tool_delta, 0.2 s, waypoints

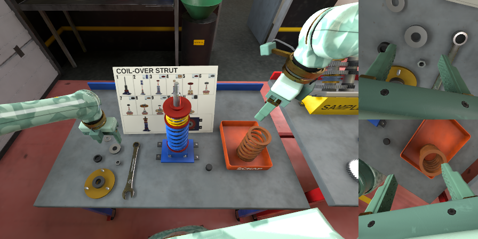R 242 332 292, -8 99 7, 64 0 77, 70. L -276 548 312, 0 100 0, 100 0 -1, 66. Base. Head -10 53. Camera 640, 0 80 60, 100 0 0

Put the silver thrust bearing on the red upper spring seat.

R499499500 L502494532500501500500 B500500500 E501500
